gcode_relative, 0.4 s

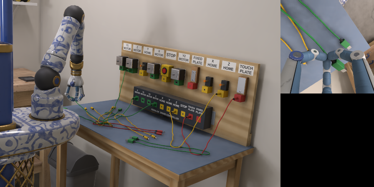R 372 266 58, -1 0 -100, -27 96 0, 2, tips 0 -10 132, 10 4 133, -6 2 133. Base. Camera -687 -1415 582, 66 72 -23, 74 -66 7

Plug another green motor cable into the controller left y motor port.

G91 G1 X5.3 Y-6.8 Z4.4 A0.2 B-0.7 C-6.2 S0.0
